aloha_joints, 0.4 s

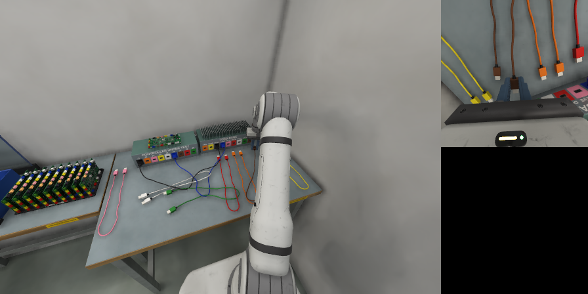R joints 26 41 81 0 58 -5, 622 -272 58, 0 0 -100, 36 93 0, 17. Torso joints 402. Base. Camera 4 124 644, 74 -23 -64, -30 -96 0
[0.451, 0.722, 1.415, 0.003, 1.007, -0.084, 0.15, 0.402, 0.000, 0.000, 0.000]

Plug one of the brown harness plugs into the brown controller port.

[0.284, 0.636, 1.511, 0.001, 0.995, -0.014, 0.00, 0.402, 0.000, 0.000, 0.000]
